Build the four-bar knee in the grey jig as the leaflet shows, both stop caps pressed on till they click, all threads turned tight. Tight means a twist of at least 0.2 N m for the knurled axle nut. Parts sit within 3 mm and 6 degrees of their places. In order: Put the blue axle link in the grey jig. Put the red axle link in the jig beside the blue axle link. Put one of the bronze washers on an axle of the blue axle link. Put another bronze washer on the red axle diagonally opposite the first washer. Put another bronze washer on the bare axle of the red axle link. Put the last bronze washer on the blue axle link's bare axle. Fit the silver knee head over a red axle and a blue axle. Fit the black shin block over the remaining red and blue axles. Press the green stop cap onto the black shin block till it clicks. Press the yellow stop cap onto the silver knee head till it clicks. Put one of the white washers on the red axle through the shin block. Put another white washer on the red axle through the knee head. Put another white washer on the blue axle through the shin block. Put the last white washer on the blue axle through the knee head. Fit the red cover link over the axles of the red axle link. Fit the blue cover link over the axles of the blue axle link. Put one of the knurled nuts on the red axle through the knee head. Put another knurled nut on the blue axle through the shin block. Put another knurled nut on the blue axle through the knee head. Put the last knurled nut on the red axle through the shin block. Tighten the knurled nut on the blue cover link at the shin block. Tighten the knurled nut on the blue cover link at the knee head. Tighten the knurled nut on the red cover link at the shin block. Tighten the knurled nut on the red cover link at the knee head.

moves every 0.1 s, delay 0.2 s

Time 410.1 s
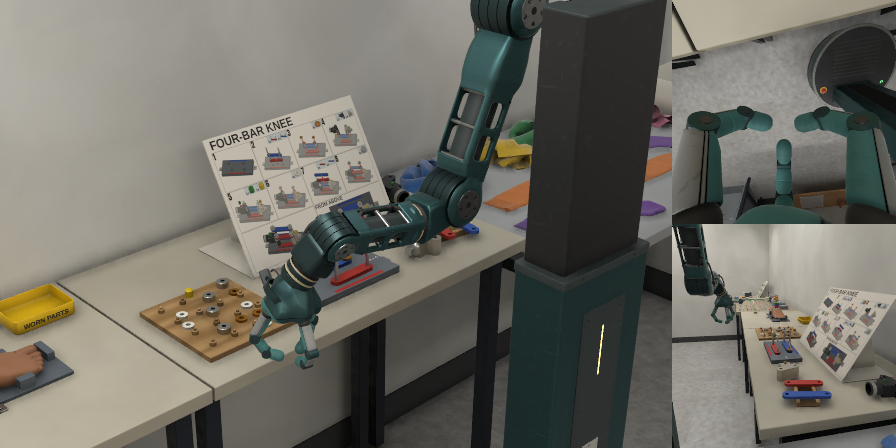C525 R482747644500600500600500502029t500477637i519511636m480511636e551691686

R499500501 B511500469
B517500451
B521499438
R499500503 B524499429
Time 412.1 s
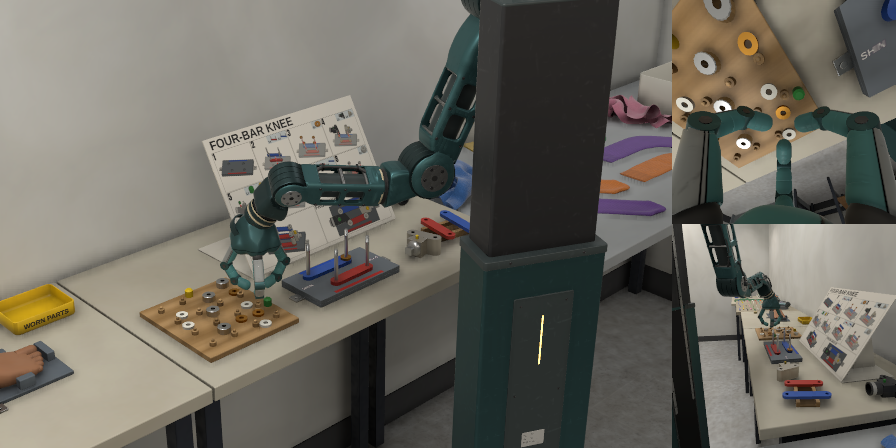C525 R463747705500600500593500463029t500477637i519511636m480511636e543691717

R501510498i501501501
R503518496
R503514497
hold
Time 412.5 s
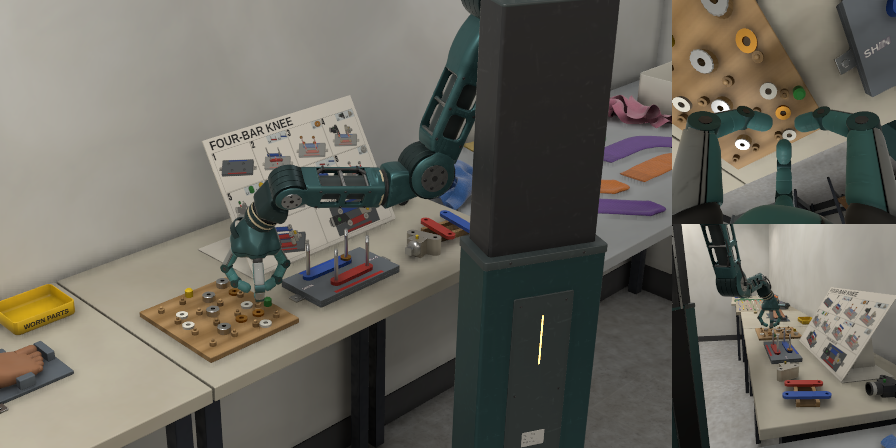C525 R463750704500600500593500463029t500477637i520511636m480511636e543691717

hold
hold
R499504501
R499508501
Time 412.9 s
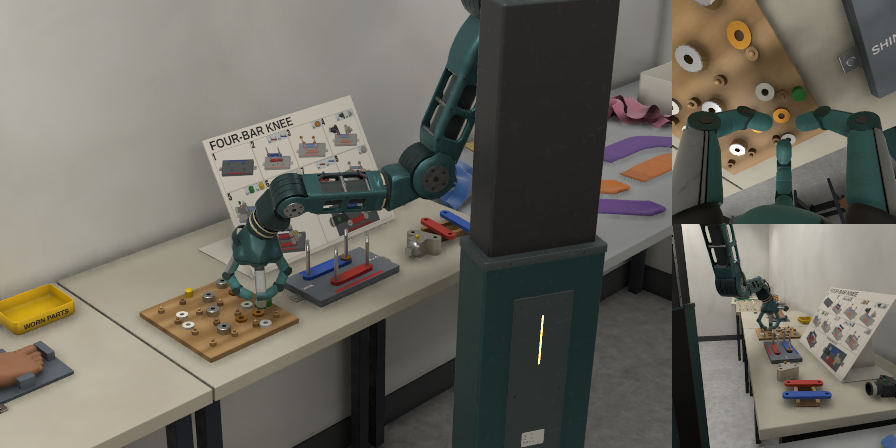C525 R464752703500600500593500463029t500477637i520512637m480511636e543691717

R500512501
R500513500
R500512500
R500510500
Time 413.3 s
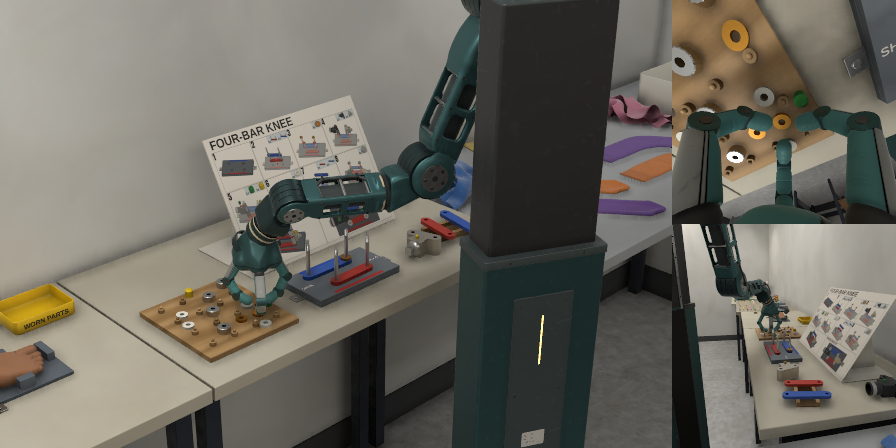C525 R464756704500600500593500463029t500477637i520512637m480511636e543691717

R500507500
hold
R500502500
Rm499501501
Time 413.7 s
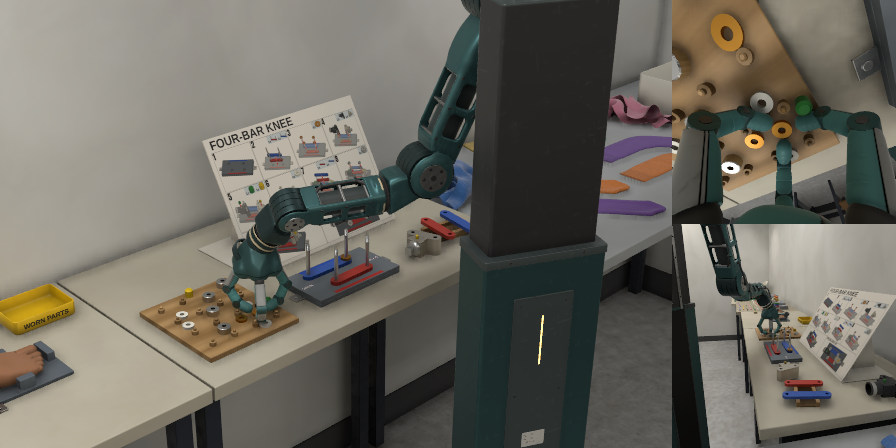C525 R464759704500600500593500463029t500477637i520512637m481511636e542690716

hold
Rm498501502
Rt500503500i497498500m501500502
Rt500505500i495497500m503498501
Rt500505500
Rt500504499i495497499m504498500
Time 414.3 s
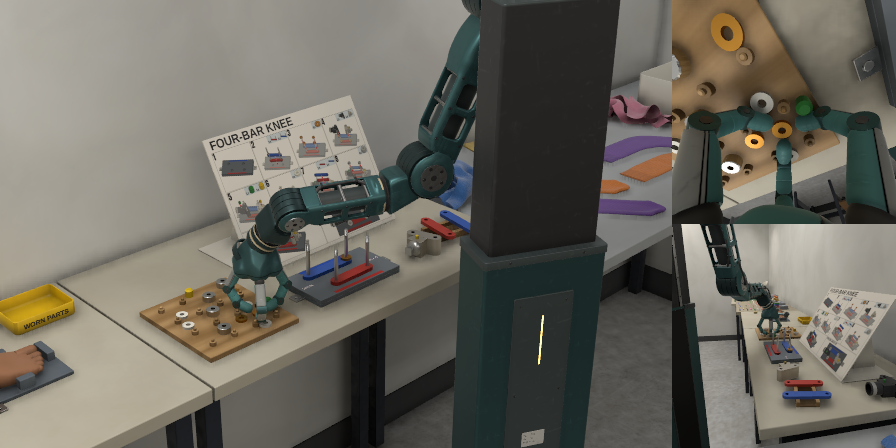C525 R464759704500600499593500463028t500477637i520511637m481511636e542690717

Rt500504500i495497500m504498500
R500502502501500500500t500504500i495497500m504498500
Rt500499500i499500500m501500500
Rt500501498i497498497m503498498
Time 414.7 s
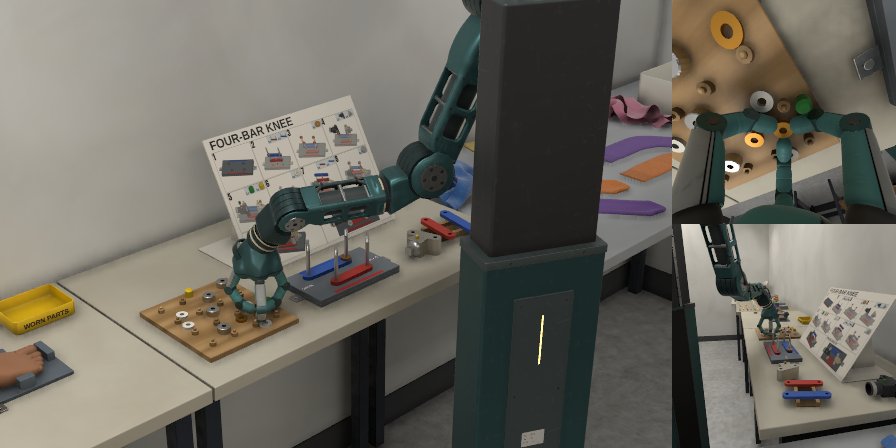C525 R464759703500600499593500463018t500483636i514508637m484509636e542691717

Ri496498496m505497496
Rm504498497
Rt500502499i497498498
hold
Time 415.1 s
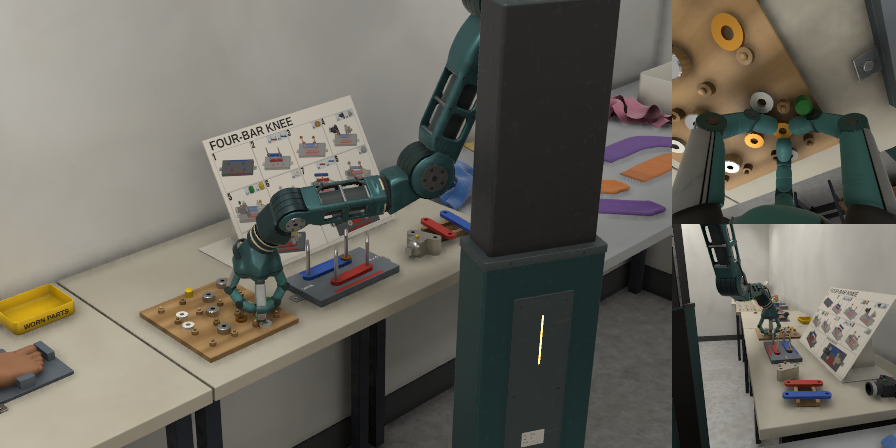C525 R464759704500600500593500463017t500483636i513507636m484509637e542691717

hold
R500498500
R500494500
R500490500i498499499
R502486501t500501499m503498498
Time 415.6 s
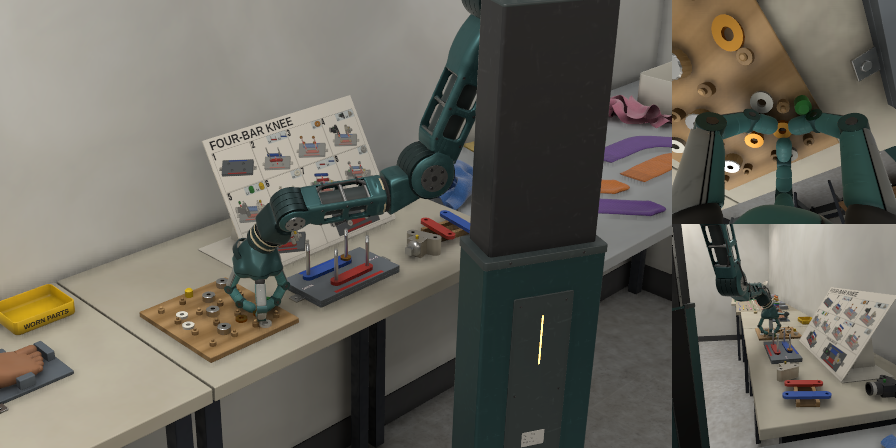C525 R464759704500600500593500463017t500483636i513507636m484509636e542691717

R508481506500502500500
R517478513500504500500
R529476522500508500500
R538475530500511500500t500502499m503498498
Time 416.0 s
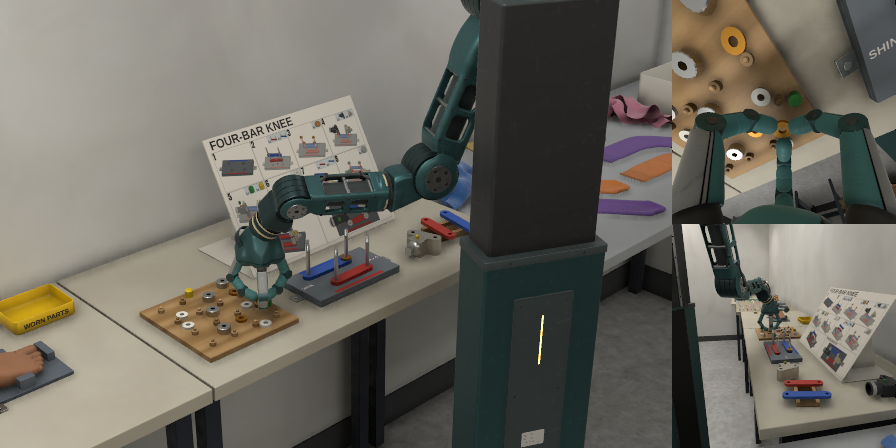C525 R465753705500600500593500462017t500483636i513507636m484509636e544691717

R544475535500512500500m503497498
R546475535500512499500i497498499m504497498
R545476534500512499500m503497498
R542479532500512499500m503497498
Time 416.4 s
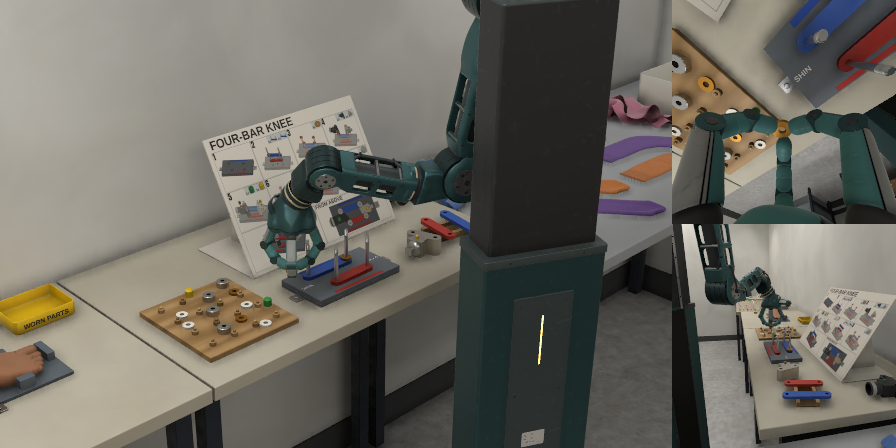C525 R482741718499600500585501448017t500483636i513507636m484509636e559696723

R535484528500510499500i497498498m503497498
R527490522500507499500
R515496512
R505499504i498499498m502497498
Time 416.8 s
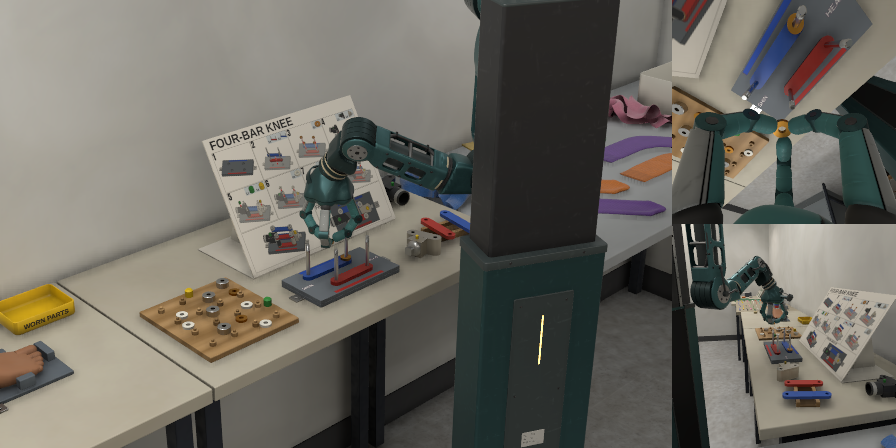C525 R499733730499600499576500435017t500483636i513507637m484509636e574697726

Ri499499498m502498498
Rm502497498
R500501500501500500500i499499499m502497499
Rm502497498
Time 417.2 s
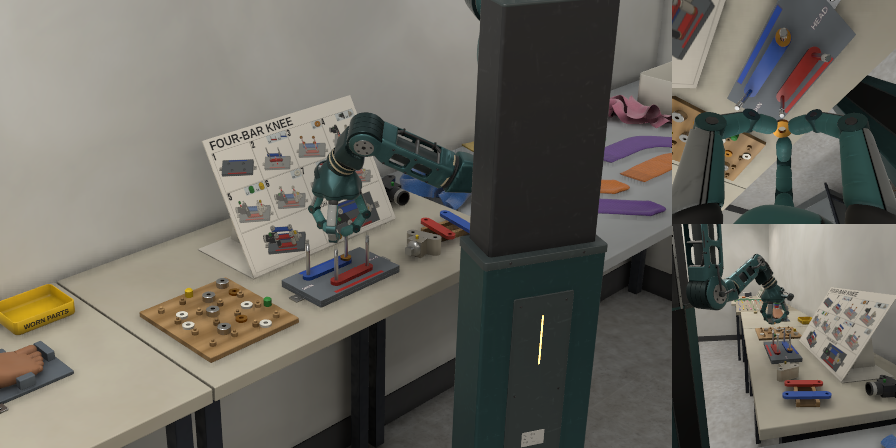C525 R501733732500600499575500434017t500483636i513507636m484509636e577697726

R500503500m502497498
R500508501m502497498
R500512501m502497498
R500512501m502497498
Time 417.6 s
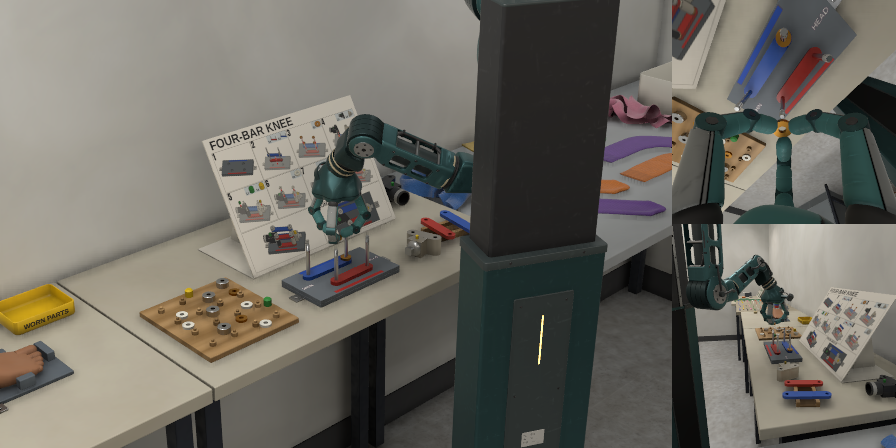C525 R501734732499600500575500434017t500483636i513507636m484509636e577696726

R499510500m502497498
R500507500m502497498
R500506500m502497498
R500506500m502497498
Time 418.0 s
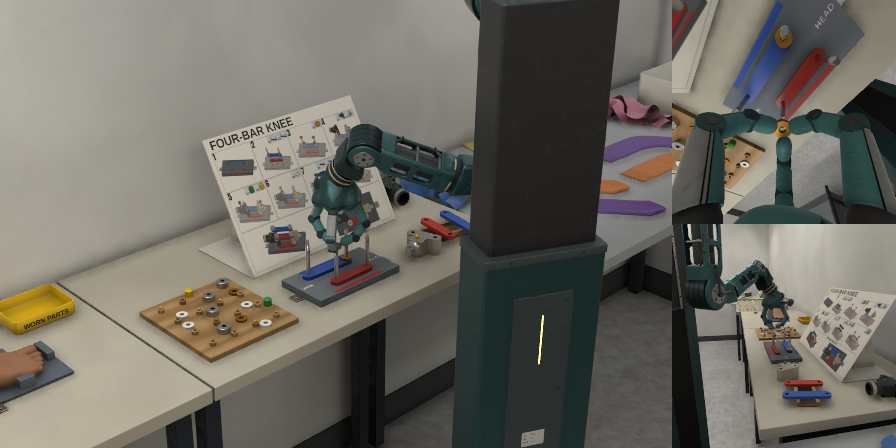C525 R501738733500600500575500434017t500483636i513507636m484509636e578696726

R500508500m502497498
R500510500m502497498
R500510500m502497498
R500510500m502497498
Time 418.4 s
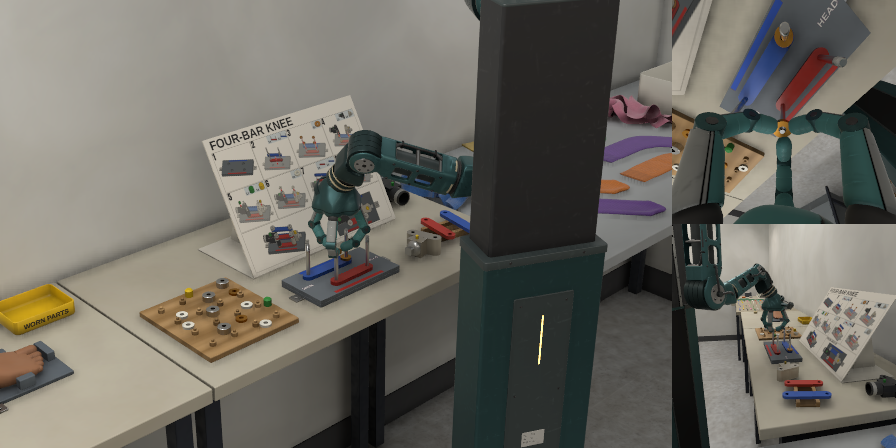C525 R501741733500600500575500434017t500483636i513507636m484509636e579696726

R500512500m502497498
R500515500m502497498
R501517500i499498499m502497498
R500518500i499498499m502497498
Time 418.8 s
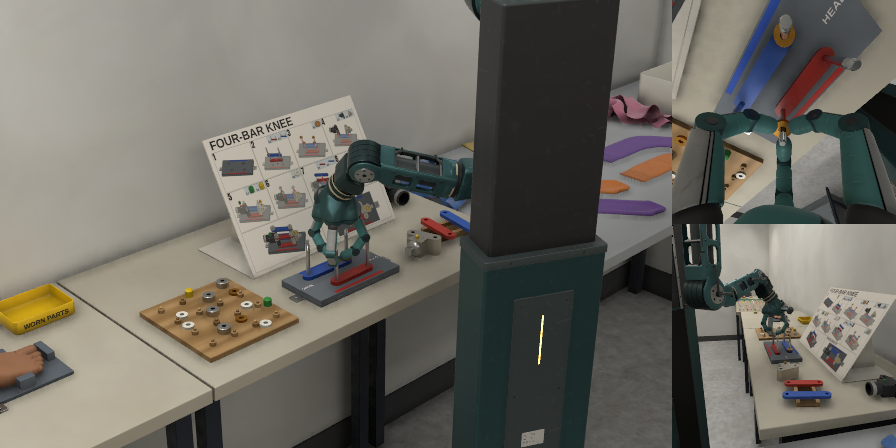C525 R501746733500600500575500434017t500483636i513507636m484509636e580696727

R500517500i499498499m502497498
R500514500i499498499m502497498
R500510500i499498500m502497499
R500506500i499498500m502497499
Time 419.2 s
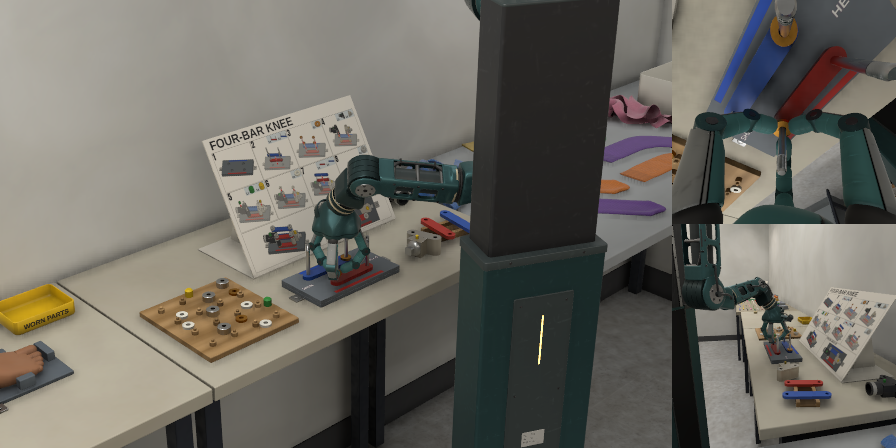C525 R501754733500600500575500434017t500483636i513507636m484509636e580696727

Ri499498499m502497498
Ri499498499m502498498
Ri499498499m502498498
Ri499498499m502498499
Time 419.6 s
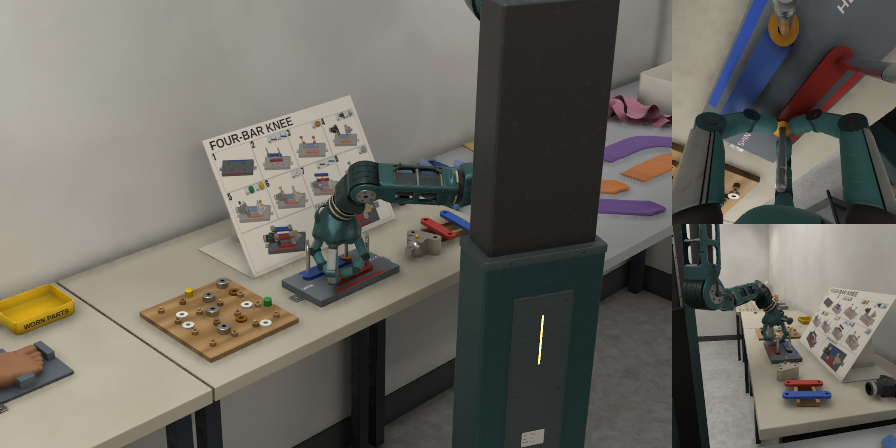C525 R501756732500600500575500434017t500483636i513508637m484509636e580696727

Ri499498499m502498499
Rt500501499i500499499m501499499
Rt500499500i499500500m500500499
R500501500500499500500i501501500m499501500
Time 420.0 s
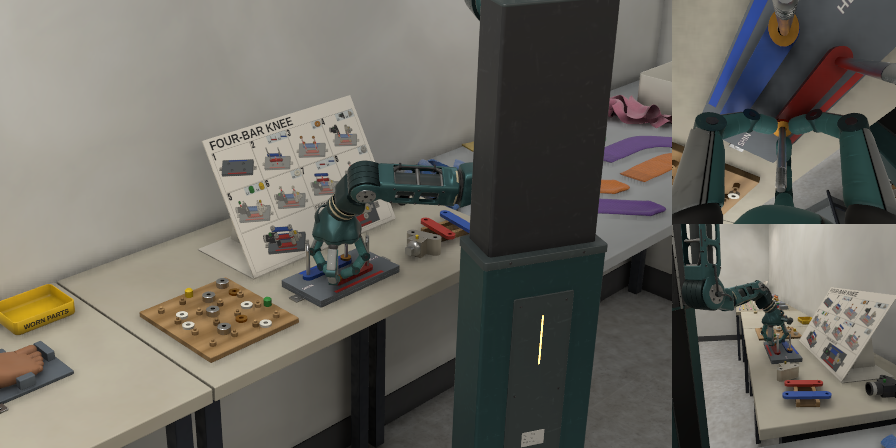C525 R501756733500600500575500434017t500483636i513508637m484509636e580696727

Rt500498500i502501500m498501500
R500500500t500497500i503502500m497502500
R500499500500501500500t500495500i507504500m495503500
R500496500m497502500
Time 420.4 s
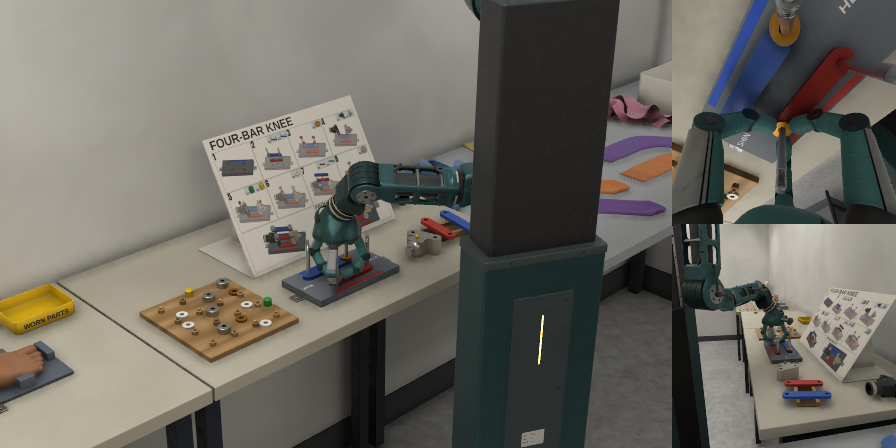C525 R501756733500600500576500435020t500481636i514508637m483510636e580696727

R500491500i504502500
R500483500
R500474500
R497463498
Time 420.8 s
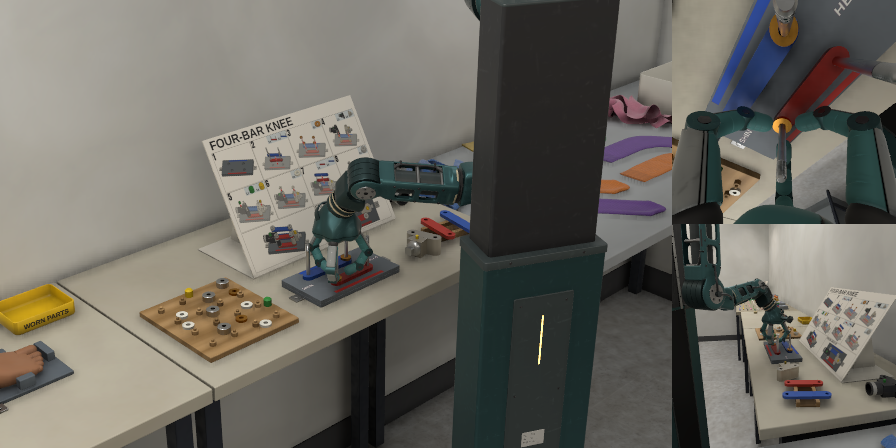C525 R501753733500600500575500434030t500477636i520512637m480512636e580696727

R492453494500498500500
R481461486500493499500
R466481475500487499500
R456502467500483499500
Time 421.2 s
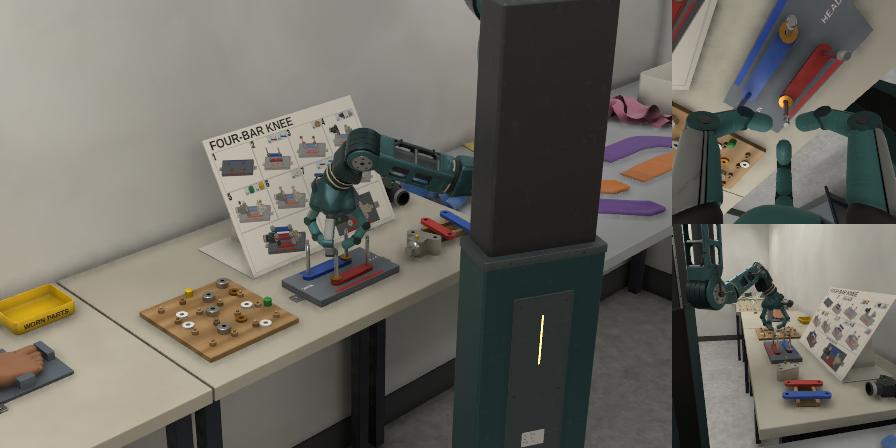C525 R499737731499600500577501436030t500477636i520512637m480512636e578696726

R453515464500481500500
R454520464500481500500
R454522464499482501500
R455522465499482501500
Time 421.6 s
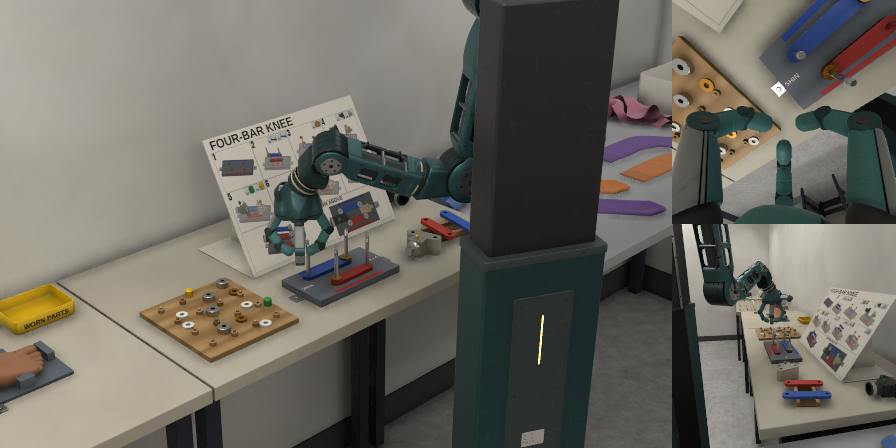C525 R481738717500600501590500457030t500477636i520512637m480512636e561696724

R457521467500482501500
R462520471500485501500
R471520477499489501500
R482515486499493501500
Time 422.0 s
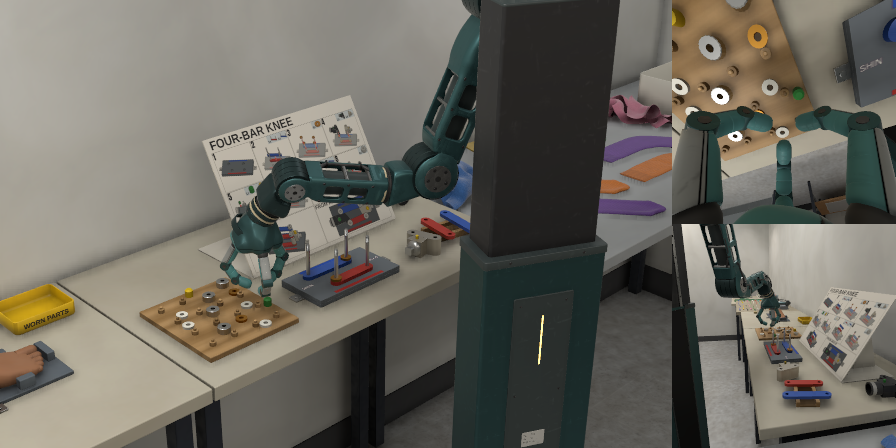C525 R462747703501600501598500482030t500477636i520512637m480512636e544692718

R493507495
R499502500499499501500
hold
R500500500500500500500
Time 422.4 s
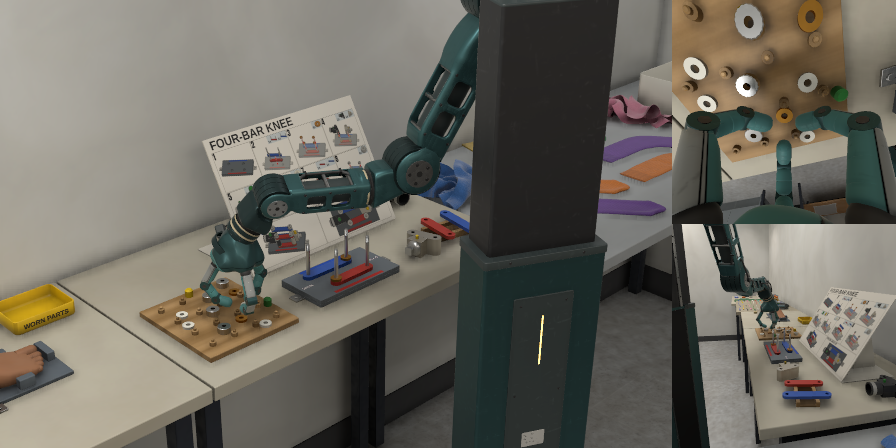C525 R455752698500600500600500490030t500477636i520512637m480512636e536688715

R500500500
hold
R500503501
R501506501
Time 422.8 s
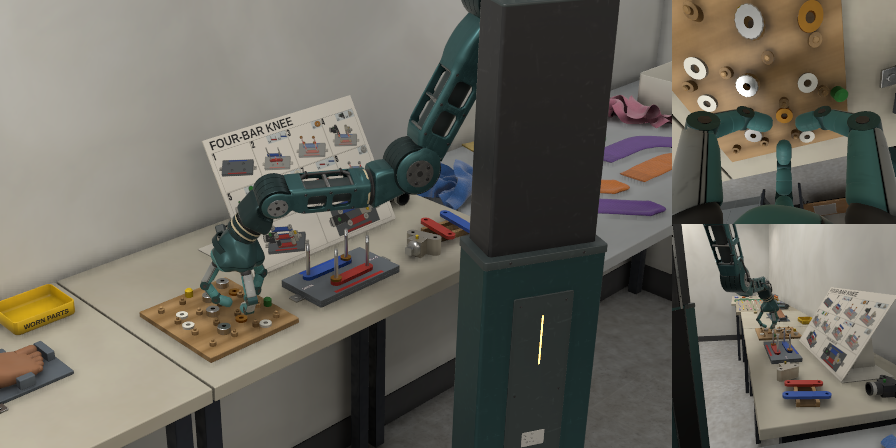C525 R455752698500600500600500490030t500477636i520512637m480512636e536688715

R501509501
R500513500
R500514500
R500511500
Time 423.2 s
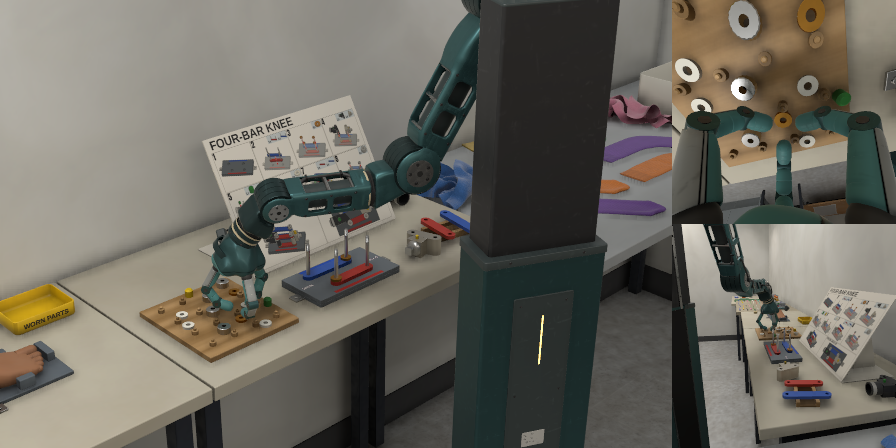C525 R456755698500600500600500490030t500477636i520512637m480512636e536688715

R500508500
R500505500
Rt500500501
R500501500
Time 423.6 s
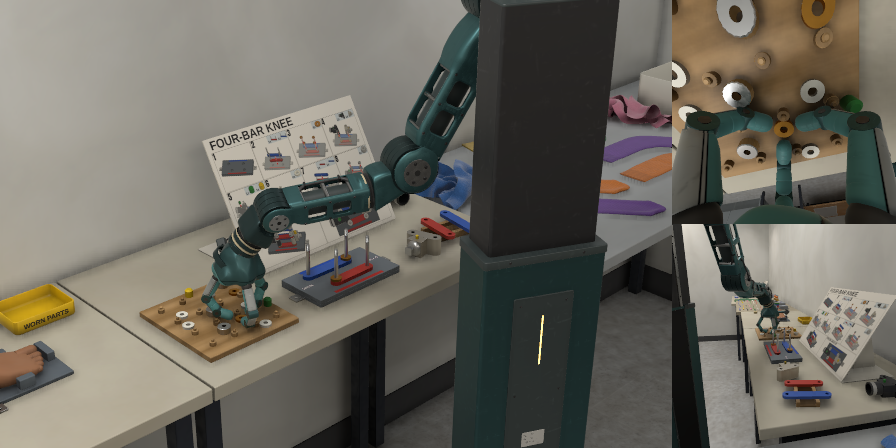C525 R455760698500600500600500490030t500477636i520512637m480512636e535687715

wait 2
Rt500505500i496498500m504498500
hold
Ri496498500
Rt500503500i496498500m504498500
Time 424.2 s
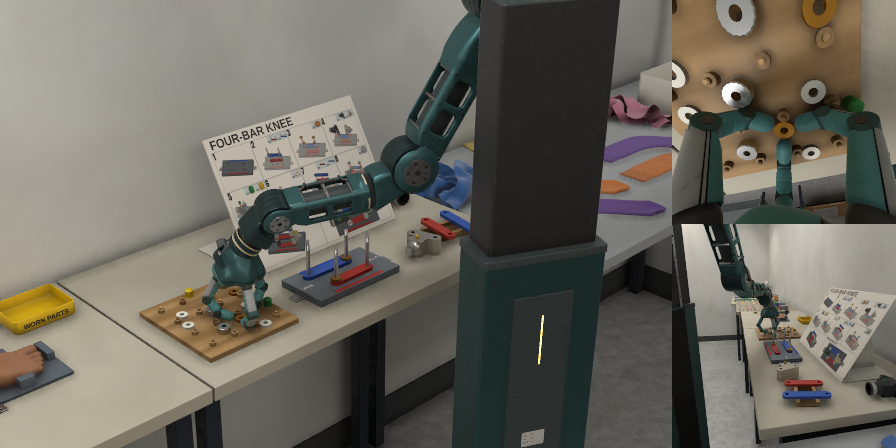C525 R455760698500600500600500490026t500480636i519511636m481511636e535687715

Rt500503500i496498500m504498500
Rt500503500i496498500m504498500
Rt500499499i499499499m501500499
Rt500501498i496498497m503498497
hold
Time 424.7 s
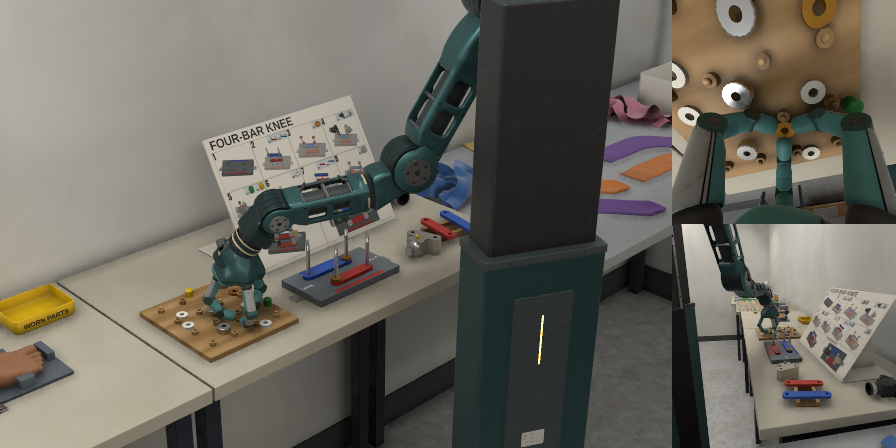C525 R455760698500600500600500490018t500483637i515509637m485509637e535687715

Rm503498498
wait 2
R500497500
R500493500
R500489500
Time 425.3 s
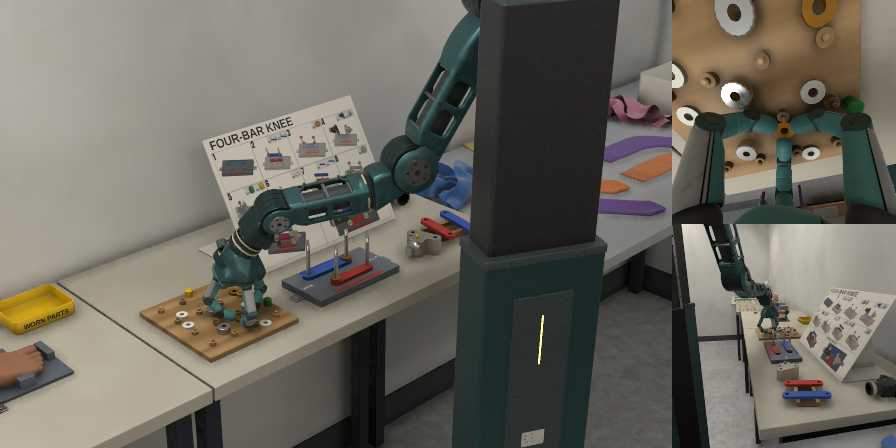C525 R455760698500600500600500490018t500483636i515509636m485509636e535687715

R501486501
R507483506500503500500
R515481513500507500500
R527481522500512500500
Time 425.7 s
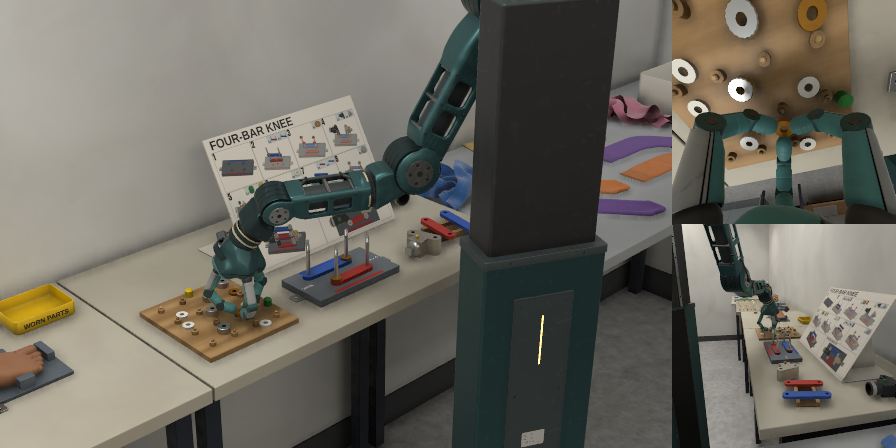C525 R456755698500600500599500490017t500483636i514508636m485508636e536688715

R536481529500517500500
R541481534500520500500
R543481536500521499500
R544482536500521499500
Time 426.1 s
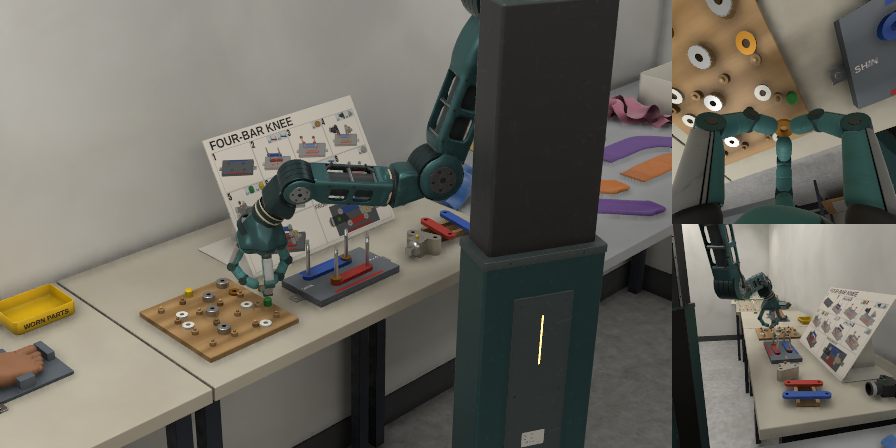C525 R468747708499600500596501471017t500483636i514508636m485508636e547693719

R543483535501521499500
R543483536501521499500
R544482537501521499500
R544482536500521499500
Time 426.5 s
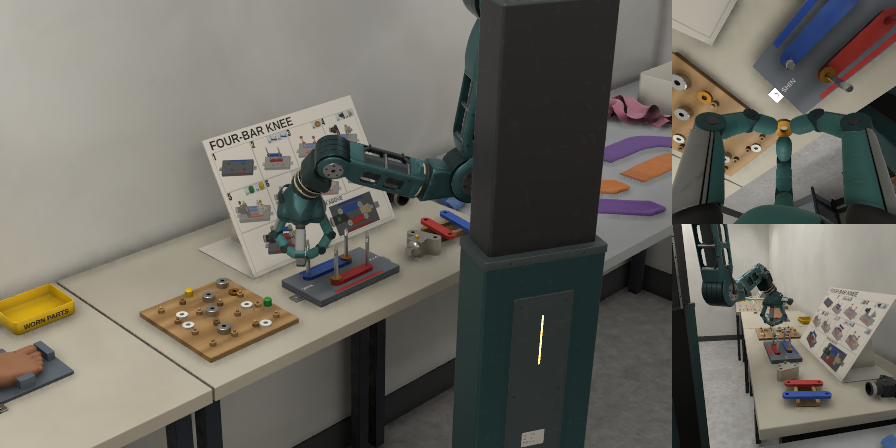C525 R487739723499600500582500443017t500483636i514508636m485508636e563696724

R543482536500521499500m503497498
R542485535501520499500i498498498m503497498
R538490532501518499500i498498498m503497498
R529502524501512499500i498498498m502497498
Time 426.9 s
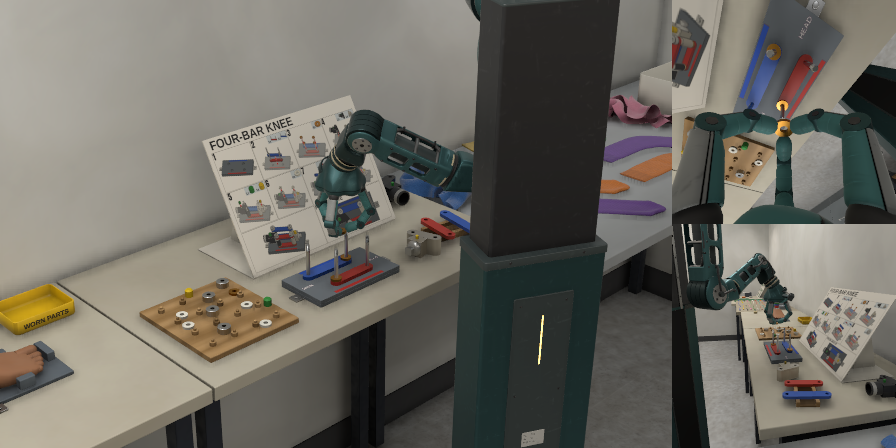C525 R505731738499600499561500421017t500483636i514508636m485508636e577697726

R519512516501507499500i498498498m502497498
R509511507i498498498m502497498
Ri498498499m502497499
R499501500500500500500i498498499m502497499
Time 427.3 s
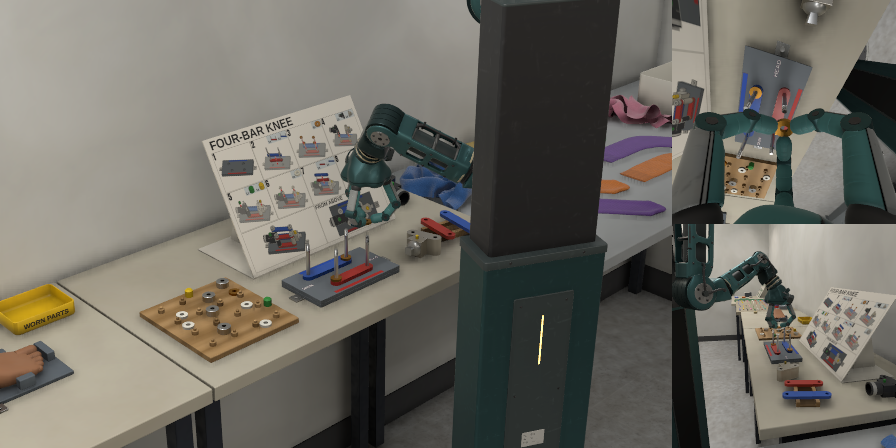C525 R516733747500600500548500412017t500483636i515508636m485508636e586695724

Ri498498499m502497499
Ri498498499m502497498
Ri498497499m502497498
R500505501i498497499m502497498
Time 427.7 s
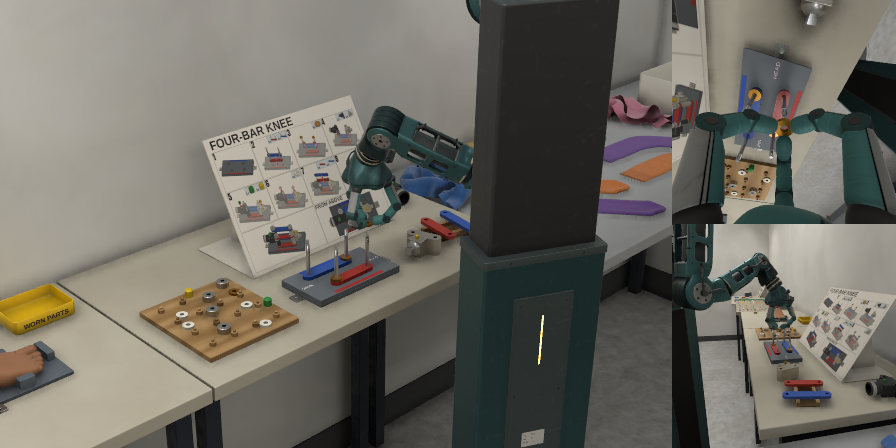C525 R516733747500600500548500412017t500483636i515509636m486508636e587695724

R500511501i498497498m502497498
R500513501i498497498m502497498
R500511500i498497498m502497498
R500508500i498497498m502497498
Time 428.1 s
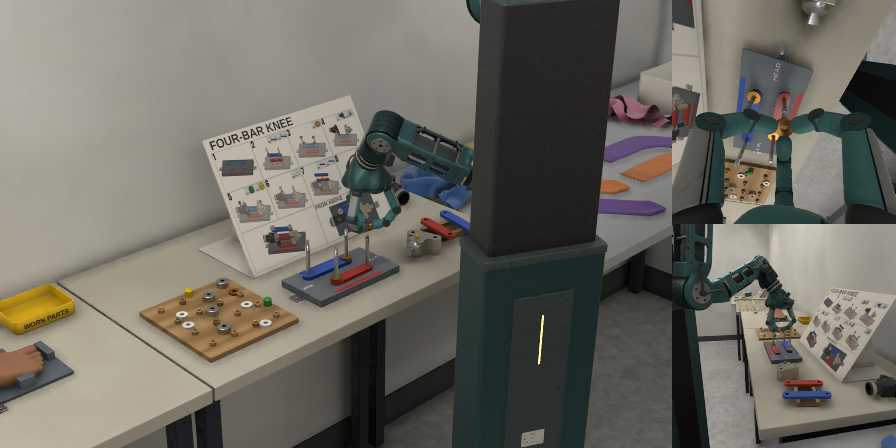C525 R516735747500600500548500412017t500483636i515508636m486508636e588695724

R500506500i498497498m502497498
R500506500i498497498m502497498
R500507500i498497498m502497498
R500508500i498497498m502497498
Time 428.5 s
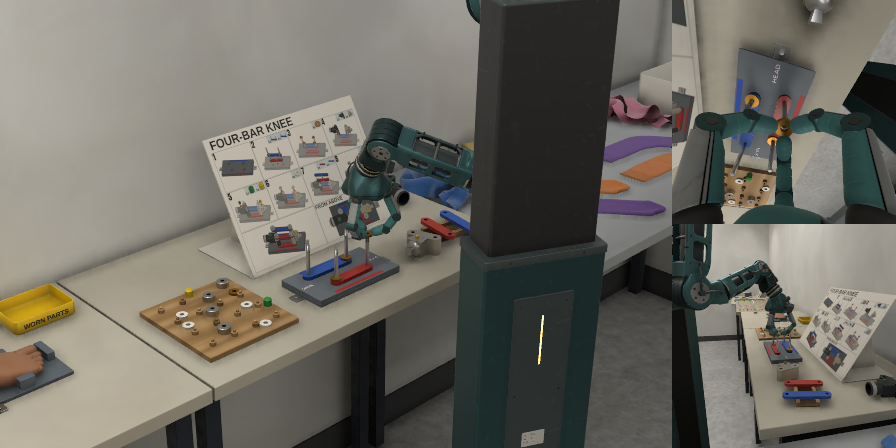C525 R516739747500600500548500412017t500483636i515508636m486508636e589695724

R500510500i498497498m502497498
R500510500i498497498m502497498
R500511500i498497498m502497498
R500513500i498497498m502497498
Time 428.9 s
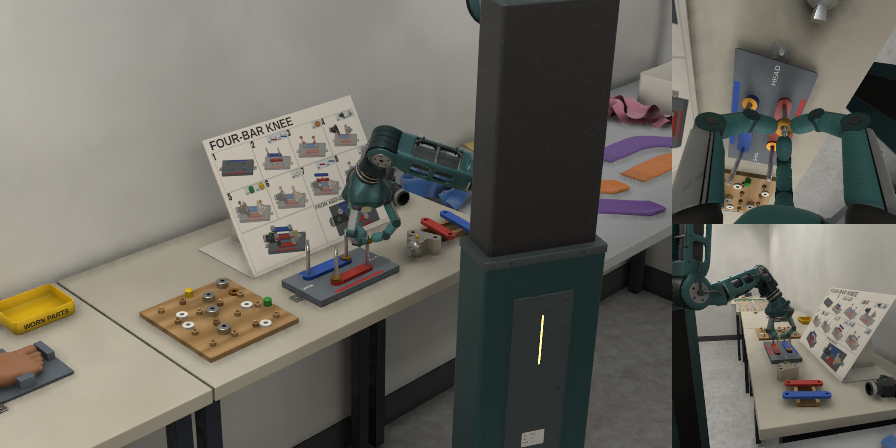C525 R516743747500600500548500412017t500483636i515508636m486508636e589695724

R500517500i498497498m502497498
R500518500i498497498m502497498
R500518500i498497498m502497498
R500515500i498497498m502497498
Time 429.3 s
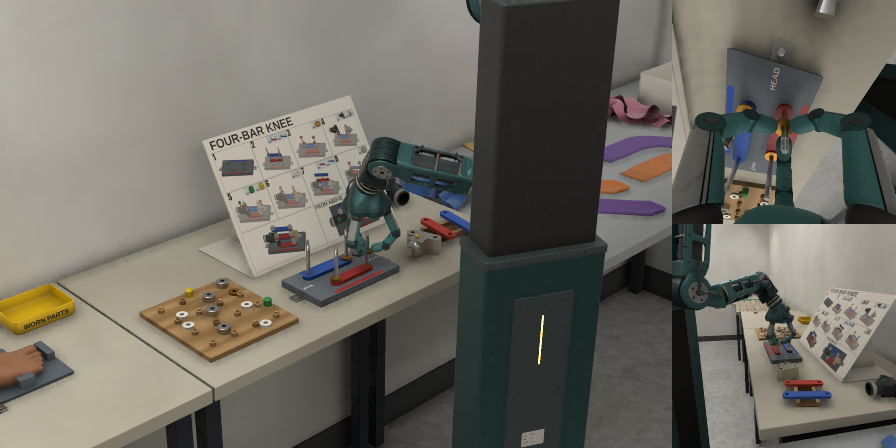C525 R516750747500600500548500412017t500483636i515508636m486508636e590695724

R501512500i498497498m502497498
R500507500i498497498m502497498
R500504501i498497498m502497498
Ri498497498m502497498
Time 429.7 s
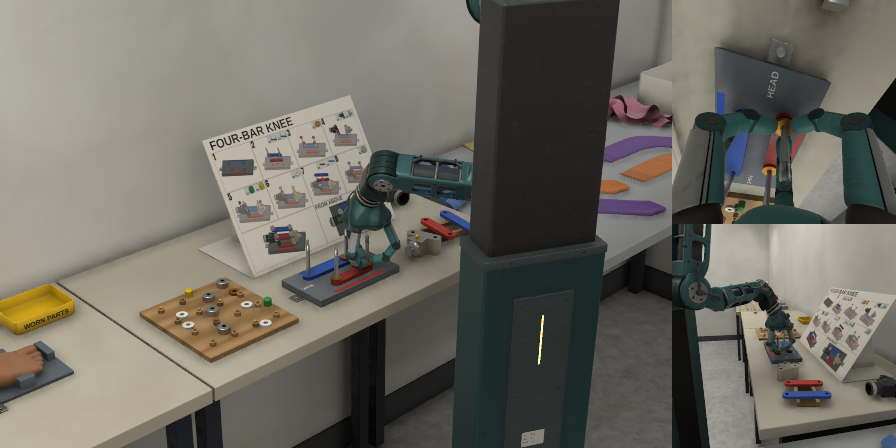C525 R516756747500600500548500412017t500483636i515508636m486508636e590695724

Ri498497498m502497498
R500500500i498497498m502497498
Ri498497498m502497498
Rt500501500i499498499m501498499
Ri499499500m501499500
R500500500500499500500t500499500i501500500m499500500
Rt500498500i501501500m499501500
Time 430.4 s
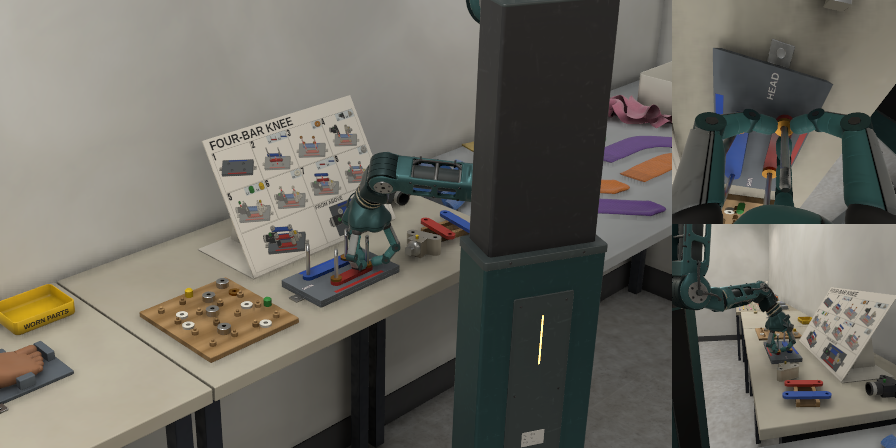C525 R516756748500600500548500412017t500483636i515508636m486508636e590695724

R500500500500499500500t500497500i502501500m498501500
R500500500500500500500t500495500i505503500m495503500
R500498500500501500500
R500494500
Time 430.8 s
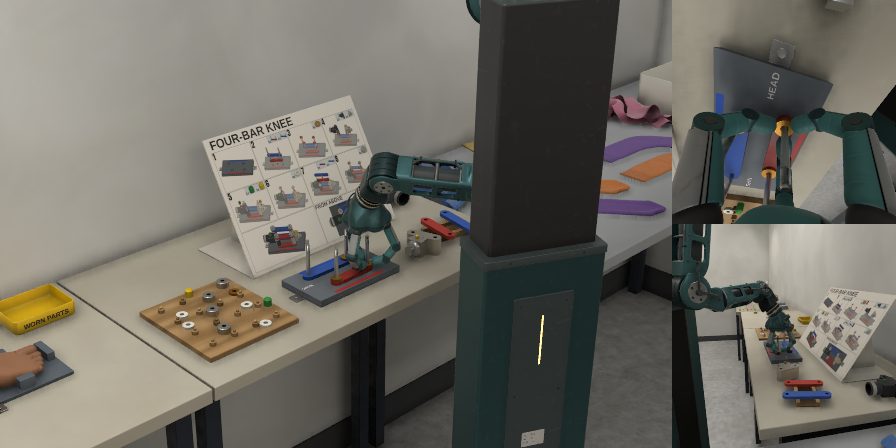C525 R516756748500600500549500413020t500481636i516509636m485509636e590695724

R500488500
R500480500t500499501
R500472500
R496461499
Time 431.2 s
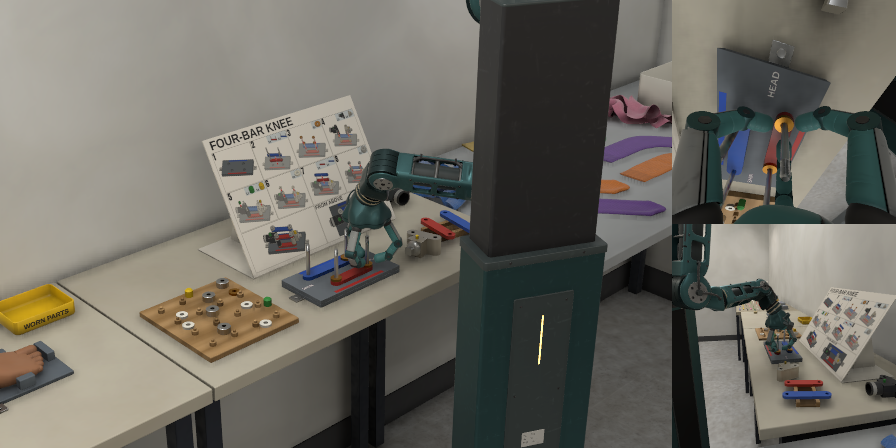C525 R516754748500600500548500412029t500477636i520511636m480511636e590695724

R490456499500498500500
R474463498500493500500
R458477497500488499500
R447494496500485499500
